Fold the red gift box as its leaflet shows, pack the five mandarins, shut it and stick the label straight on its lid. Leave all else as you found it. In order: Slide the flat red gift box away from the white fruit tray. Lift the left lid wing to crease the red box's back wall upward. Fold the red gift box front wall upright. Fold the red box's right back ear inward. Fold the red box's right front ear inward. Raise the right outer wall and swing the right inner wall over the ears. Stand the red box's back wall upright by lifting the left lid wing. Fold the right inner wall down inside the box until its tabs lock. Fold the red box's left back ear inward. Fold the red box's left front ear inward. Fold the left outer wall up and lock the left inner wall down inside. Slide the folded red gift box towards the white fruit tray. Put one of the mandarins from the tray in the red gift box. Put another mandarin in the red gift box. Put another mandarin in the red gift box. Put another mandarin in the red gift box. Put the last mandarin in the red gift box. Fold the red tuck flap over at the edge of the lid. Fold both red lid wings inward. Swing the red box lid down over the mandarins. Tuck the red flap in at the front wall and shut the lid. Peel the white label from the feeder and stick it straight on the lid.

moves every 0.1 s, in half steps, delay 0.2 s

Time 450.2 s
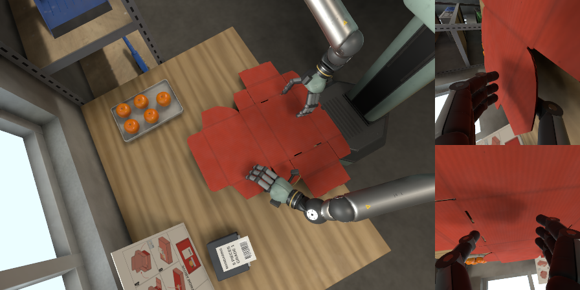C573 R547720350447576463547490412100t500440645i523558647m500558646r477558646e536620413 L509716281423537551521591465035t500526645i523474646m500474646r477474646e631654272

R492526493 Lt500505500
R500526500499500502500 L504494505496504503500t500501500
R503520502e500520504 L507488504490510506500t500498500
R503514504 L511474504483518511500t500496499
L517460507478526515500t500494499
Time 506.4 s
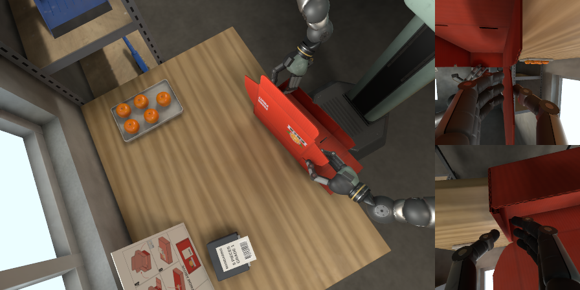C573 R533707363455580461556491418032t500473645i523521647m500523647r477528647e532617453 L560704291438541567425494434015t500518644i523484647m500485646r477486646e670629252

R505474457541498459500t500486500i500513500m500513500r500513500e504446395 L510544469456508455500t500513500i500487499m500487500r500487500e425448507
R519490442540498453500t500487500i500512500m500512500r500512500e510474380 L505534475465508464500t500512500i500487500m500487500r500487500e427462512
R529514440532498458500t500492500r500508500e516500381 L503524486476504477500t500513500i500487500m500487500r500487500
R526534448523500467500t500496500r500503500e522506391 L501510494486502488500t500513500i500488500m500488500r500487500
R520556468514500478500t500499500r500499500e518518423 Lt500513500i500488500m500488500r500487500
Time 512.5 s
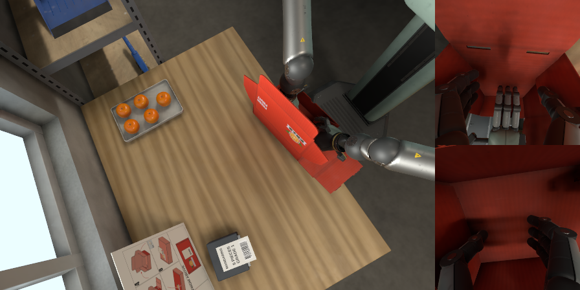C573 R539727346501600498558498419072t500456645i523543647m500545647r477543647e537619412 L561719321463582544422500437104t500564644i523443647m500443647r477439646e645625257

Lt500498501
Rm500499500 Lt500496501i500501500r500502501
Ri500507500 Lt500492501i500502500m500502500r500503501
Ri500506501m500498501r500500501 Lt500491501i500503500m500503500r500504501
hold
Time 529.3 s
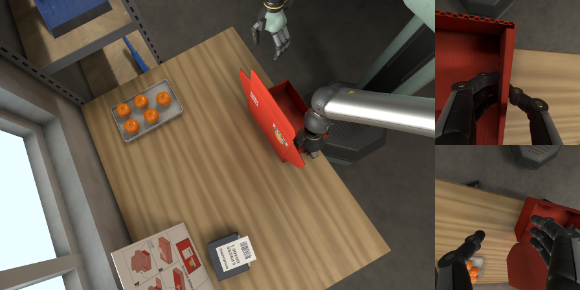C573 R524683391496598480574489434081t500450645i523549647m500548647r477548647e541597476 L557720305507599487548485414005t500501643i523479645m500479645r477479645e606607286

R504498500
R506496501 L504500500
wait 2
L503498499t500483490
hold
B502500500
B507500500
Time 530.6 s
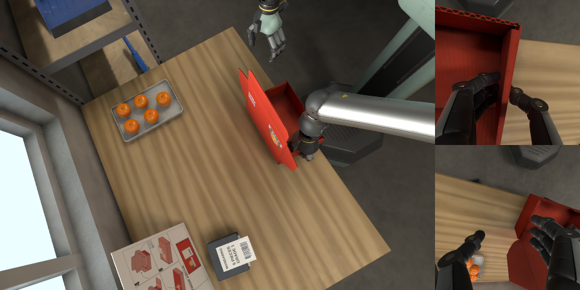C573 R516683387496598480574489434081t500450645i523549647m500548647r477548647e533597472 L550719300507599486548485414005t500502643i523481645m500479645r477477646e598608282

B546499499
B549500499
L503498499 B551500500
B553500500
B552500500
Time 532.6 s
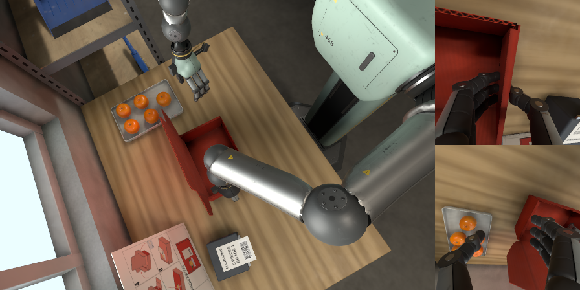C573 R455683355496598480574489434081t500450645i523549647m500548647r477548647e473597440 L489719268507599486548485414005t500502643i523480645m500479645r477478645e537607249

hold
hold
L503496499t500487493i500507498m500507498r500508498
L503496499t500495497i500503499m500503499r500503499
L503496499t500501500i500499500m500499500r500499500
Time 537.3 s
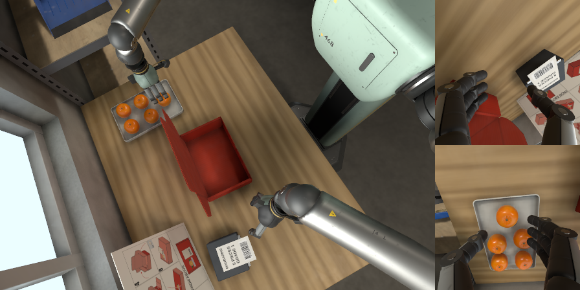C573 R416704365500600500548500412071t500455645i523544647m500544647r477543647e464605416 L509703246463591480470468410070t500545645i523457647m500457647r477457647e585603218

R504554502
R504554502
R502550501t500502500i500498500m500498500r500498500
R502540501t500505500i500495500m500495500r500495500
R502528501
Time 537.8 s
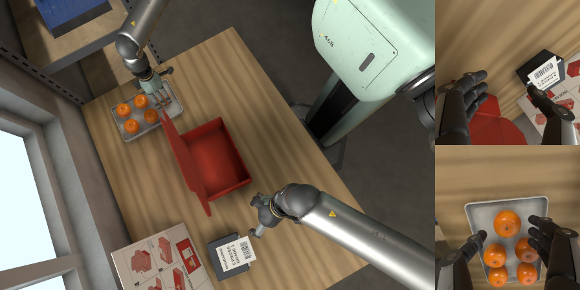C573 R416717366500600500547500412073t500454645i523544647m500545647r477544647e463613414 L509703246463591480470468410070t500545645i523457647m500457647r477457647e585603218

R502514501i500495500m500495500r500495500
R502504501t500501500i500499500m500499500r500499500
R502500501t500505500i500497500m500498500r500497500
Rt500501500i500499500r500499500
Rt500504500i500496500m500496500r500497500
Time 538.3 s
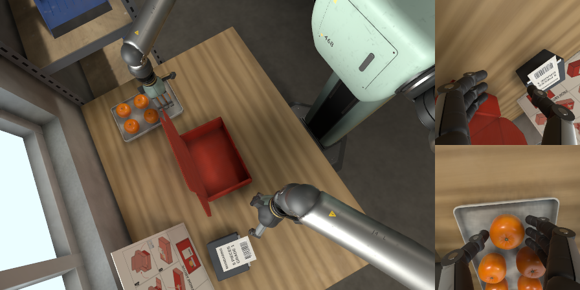C573 R416723366500600500548500412064t500458645i523539647m500540647r477539647e463616413 L509703246463591480470468410070t500545645i523457647m500457647r477457647e585603218

Rt500505500i500495500m500495500r500495500
Ri500495500m500495500
Rt500505500i500495500m500495500r500495500
Rt500499500i500495500m500500499r500495500
Ri500495500r500495500
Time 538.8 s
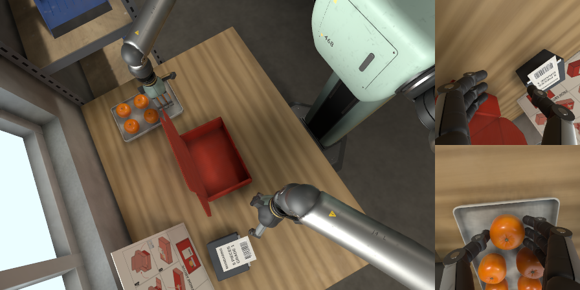C573 R416723366500600500548500412056t500462645i523534647m500536647r477534647e463616413 L509703246463591480470468410070t500545645i523457647m500457647r477457647e585603218

Ri500495500r500495500
Ri500499500r500495500
Rm500500501r500495500
Rr500495500
Rr500495500
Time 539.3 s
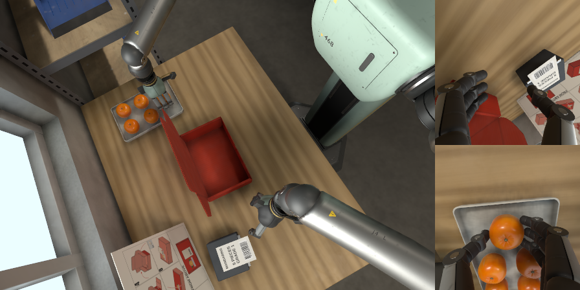C573 R416723366500600500548500412058t500460645i523530647m500536646r477527647e463616413 L509703246463591480470468410070t500545645i523457647m500457647r477457647e585603218

Rr500495500
Rt500504499i500498499m500498499r500499499
Rt500509499i500496499m500496499r500498499
Rt500513498i500494499m500494499r500496498
hold
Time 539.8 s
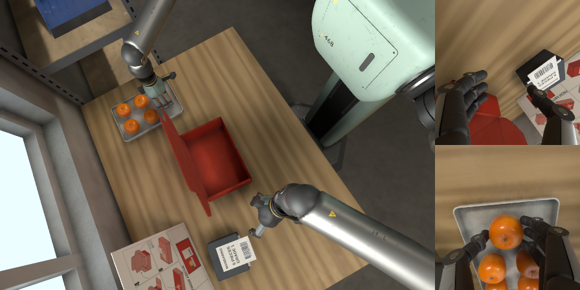C573 R416723366500600500548500412056t500461645i523530646m500535646r477525647e463616413 L509703246463591480470468410070t500545645i523457647m500457647r477457647e585603218

Rt500511498i500493499m500494499r500493498
R504496502t500511498
R502492501
R502482501r500493499
R503466499
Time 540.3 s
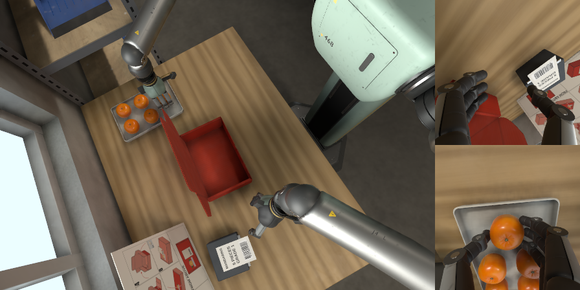C573 R416723366500600500547500412053t500463645i523529646m500535646r477524646e463615413 L509703246463591480470468410070t500545645i523457647m500457647r477457647e585603218

R502442501e502466501
R504426502
R504428500
R504446500
R502470501
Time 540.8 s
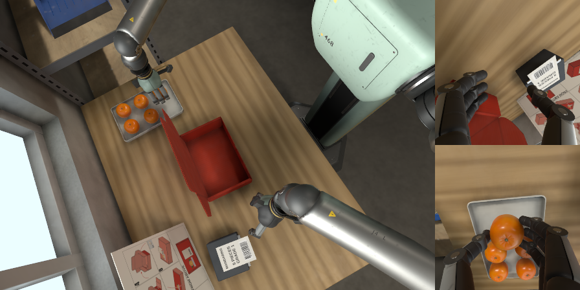C573 R416708366499600500548500412053t500463645i523528646m500534646r477524647e464607416 L509703246463591480470468410070t500545645i523457647m500457647r477457647e585603218

hold
hold
hold
R520494497496502503500
R543490492490506506500
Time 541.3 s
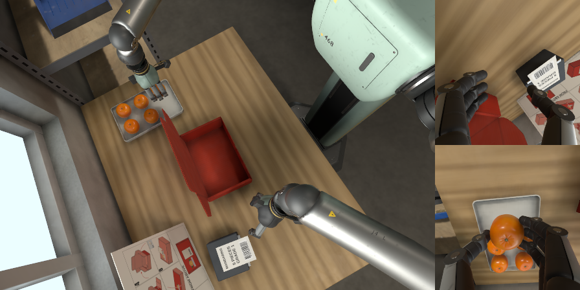C573 R416705366500600500548500412053t500463645i523528646m500534646r477524647e464605416 L509703246463591480470468410070t500545645i523457647m500457647r477457647e585603218

R571480482485512510500
R592474471484516512500
R601468453489518512500e511490534
R603466438494520511500e500482491
R596466421502520505500e487476436
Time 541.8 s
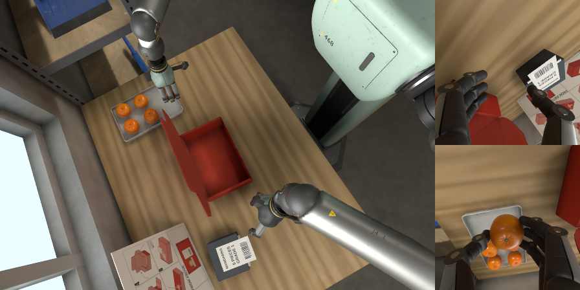C573 R435699359490599490537494407053t500463645i523528646m500534646r477524647e468604431 L509703246463591479470467410070t500545645i523457647m500457647r477457647e585603218

R590470411509522500500e484462388
R586480406515526494500e492448354
R586490406516528491500e506452341
R586502410516532488500e519464346
R585518417514534487500e522492361
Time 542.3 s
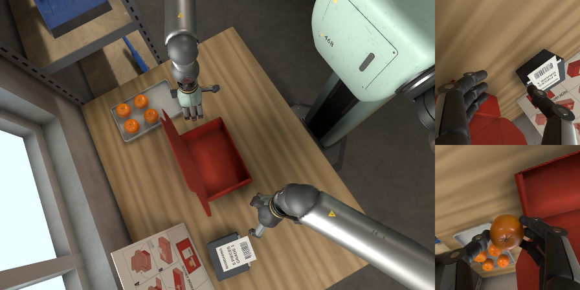C573 R459694335489599501516503401053t500463645i523528646m500534646r477524647e466593402 L509703245463591480470468410070t500545645i523457647m500457647r477457647e585603218

R568536435509530489500e515522399
R550558455503524490500 L501498503
R524572477501514494500
R506576489499506497500
R499570497
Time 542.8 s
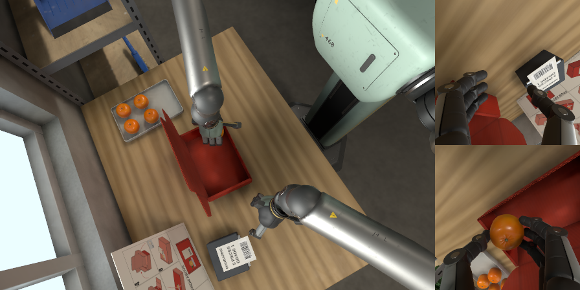C573 R476706319500599511492511401053t500463645i523528646m500534646r477524647e469599376 L509703245463591480470468410070t500545645i523457647m500457647r477457647e585603218

R499558502
R501544503500500500500
R501530503
R501518503
R501508503
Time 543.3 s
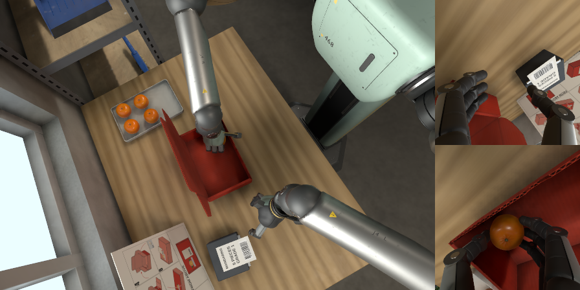C573 R476721318501599511491511401053t500463645i523528646m500534646r477524647e469610373 L509703245463591480470468410070t500545645i523457647m500457647r477457647e585603218

R501502503
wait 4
R500498504
hold
hold
hold
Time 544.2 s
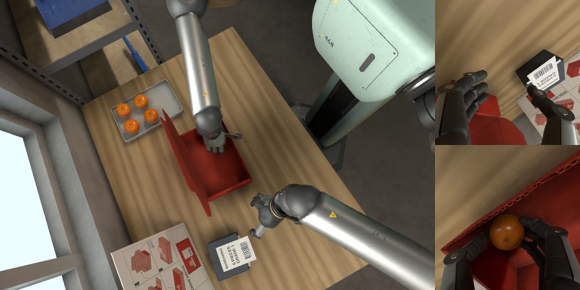C573 R475722318501599511491511401053t500463645i523528646m500534646r477524647e469611373 L509703245463591480470468410070t500545645i523457647m500457647r477457647e585603218

R501496503t500505499i500497499m500497500r500497499
R501494503t500501500i500499500m500499500r500499500
R501494503t500499500i500501500m500501500r500501500
Ri500501500m500501500r500501500
R501496503t500499500i500501500m500502500r500501500
R501492503t500499500i500502500r500501500
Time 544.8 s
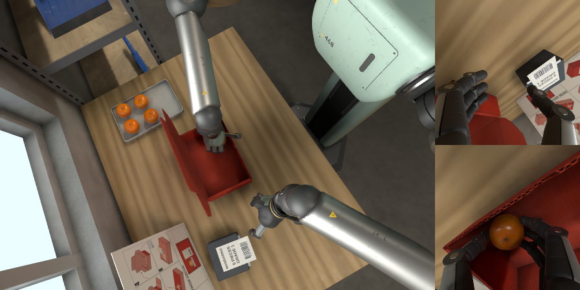C573 R475722318501599511491511401056t500461645i523530647m500535646r477525647e469610373 L509703245463591480470468410070t500545645i523457647m500457647r477457647e585603218

R501484503t500495500i500505500m500505500r500505500
R501474503t500493500i500509500m500505500r500510500
R504452502t500495500r500512500
R504432505t500500499i500504500m500499500r500508500
R499422518493498501500t500499500i500504500m500502500r500508500
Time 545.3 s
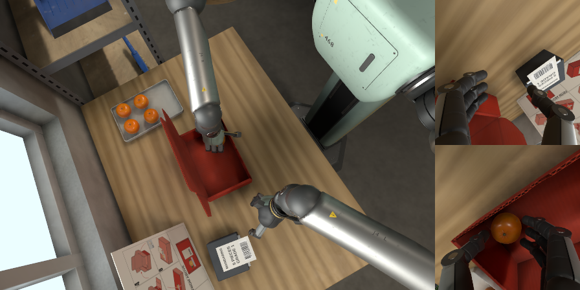C573 R475716318501599511491511401066t500456645i523537647m500540646r477533647e468607375 L509703245463591480470468410070t500545645i523457647m500457647r477457647e585603218

R490424535486494501500t500495500i500507500m500505500r500508500
R470444563478490499500t500495500
R449466588470490497500t500497500e483488667
R434484603469496490500r500503500e496508685
R423496606473506483500e512524669
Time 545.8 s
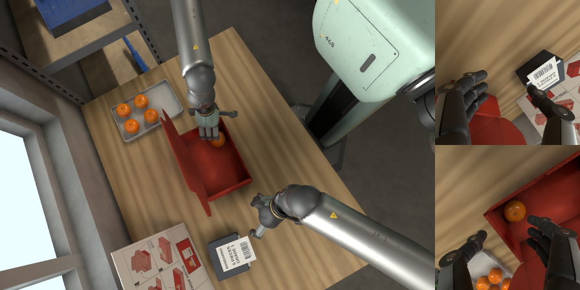C573 R469699330500600494498494400074t500453645i523544647m500544646r477543647e465597403 L509703245463591480470468410070t500545645i523457647m500457647r477457647e585603218

R411502599483520477500e517528622
R403502586494534474500e513520567
R393504566505550475500
R384506545513562480500
R381508517521572491500
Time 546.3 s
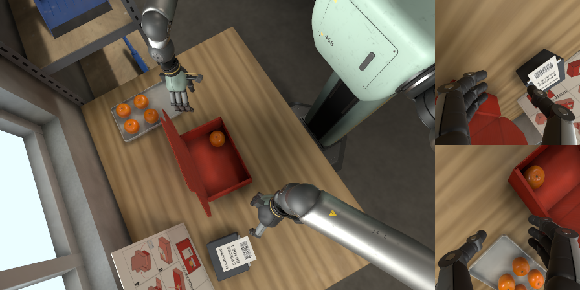C573 R444699355516596479471484406074t500453645i523544647m500545646r477545647e468603431 L509703246463591479470468410070t500545645i523457647m500457647r477457647e585603218

R384510491523576504500
R390512467522572519500
R405512457518562530500e489512412
R431508460513546530500e495508431
R457504467507530524500e498508451
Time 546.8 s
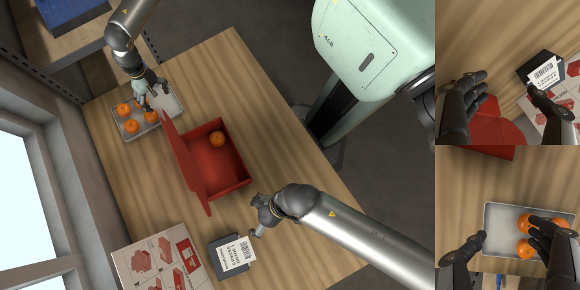C573 R412703353500599489419493441074t500453645i523544647m500545646r477545647e463607411 L509703246463591480470468410070t500545645i523457647m500457647r477457647e585603218

R480502482503514515500
hold
hold
hold
R503498499500500500500
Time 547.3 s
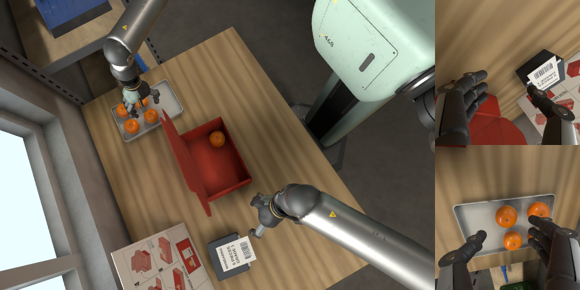C573 R406704348487599493413486453074t500453645i523544647m500545646r477545647e463608405 L509703246463591480470468410070t500545645i523457647m500457647r477457647e585603218

hold
R502506501i500501500
R502518501
R501532503
R499548502
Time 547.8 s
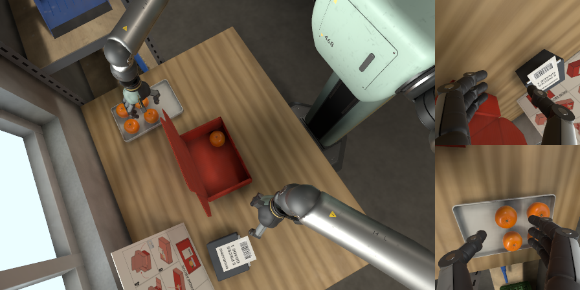C573 R406706348488599493413486453074t500453645i523545647m500545646r477545647e463609404 L509703246463591480470468410070t500545645i523457647m500457647r477457647e585603218

R496554498
R496554498
R498544499t500504500i500496500m500496500r500497499
R500536500t500505500i500495500m500495500r500496499
R500522500t500505500i500495500m500495500r500495500
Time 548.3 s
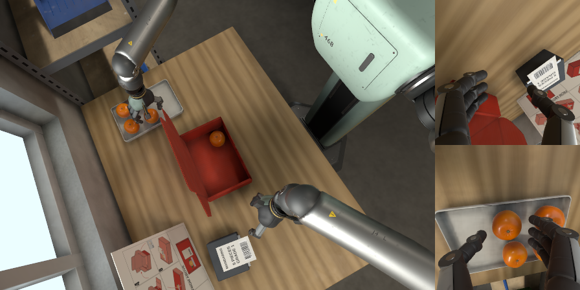C573 R404719348488599494413486453073t500453645i523545647m500545646r477545647e463617401 L509703246463591480470468410070t500545645i523457647m500457647r477457647e585603218

R500512500t500501500i500499500m500499500r500499500
Rt500504500i500498500m500498500r500498500
Rt500501500
R504498502t500502500i500499500m500499500r500499500
Rt500505500i500497500m500497500r500497500
Rt500503500
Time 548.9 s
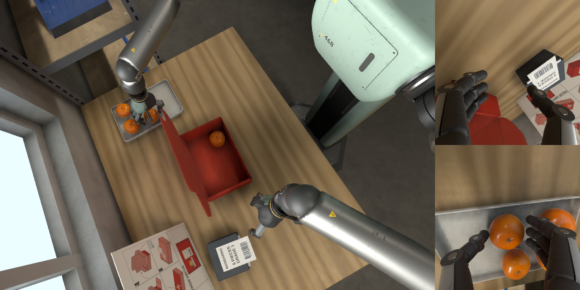C573 R404723347488599493413486453063t500458645i523540647m500540646r477540646e463620399 L509703246463591480470468410070t500545645i523457647m500457647r477457647e585603218

Rt500505500i500495500m500495500r500495500
Rt500505500i500495500m500495500r500495500
Ri500495500m500495500r500495500
Rt500499500i500495500m500501500r500495500
Rt500499500i500495500r500495500
Ri500495500r500495500
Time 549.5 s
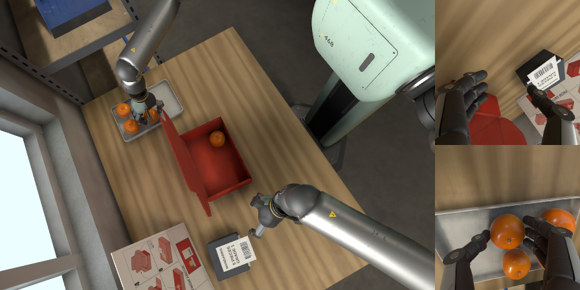C573 R404723347488599493413486453056t500463645i523534647m500537646r477534646e463620399 L509703246463591480470468410070t500545645i523457647m500457647r477457647e585603218

Ri500495500r500495500
Ri500499500r500495500
Rr500495500
Ri500501500r500495500
Rt500502500i500498500m500499500r500499500
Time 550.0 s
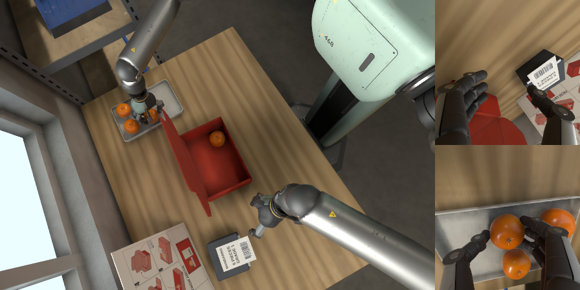C573 R404723347488599493413486453059t500461645i523530647m500538646r477528646e463620399 L509703246463591480470468410070t500545645i523457647m500457647r477457647e585603218

Rt500507499i500496499m500497500r500498499
Rt500512499i500494499m500495500r500497499
Rt500512498i500494499m500495500r500495499
R502496501t500512498i500493499m500494499r500494499
R504492502i500492499r500493499
